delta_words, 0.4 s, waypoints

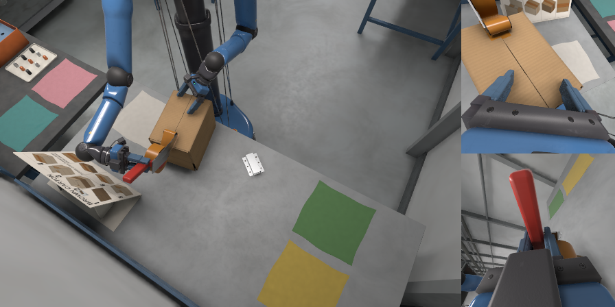R -352 945 411, 97 10 -22, -20 84 -50, 26. L -243 1017 730, -62 70 -34, -48 0 88, 94. Base. Camera 1239, -4 90 43, 100 5 0

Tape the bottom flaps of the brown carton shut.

R left 1 up 38 near 4 tipnear 8 tipleft 3 close 26 L right 0 B500500500
